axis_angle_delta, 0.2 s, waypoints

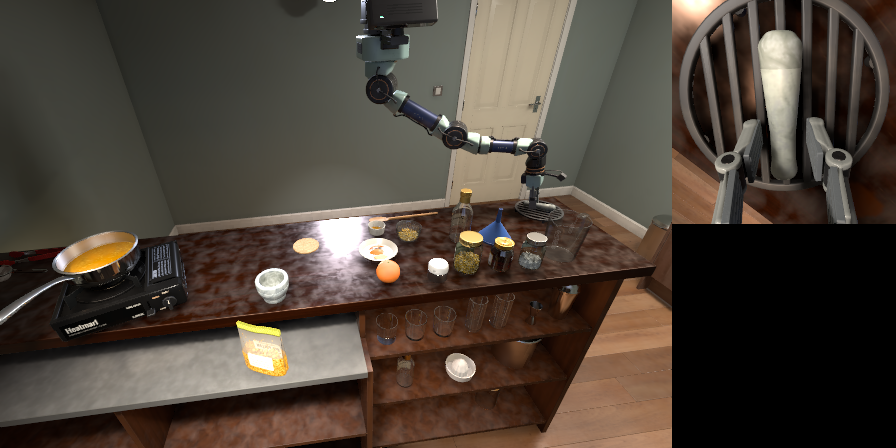R 290 585 1089, 13 14 -98, 72 -69 0, 37. Base. Camera 1434 -343 1786, -85 7 -52, 11 99 -5

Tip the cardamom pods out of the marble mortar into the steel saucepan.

position: 0.1 0.0 2.2; rotation: 0.00 0.00 -1.00 0.2; gripper: 4.7
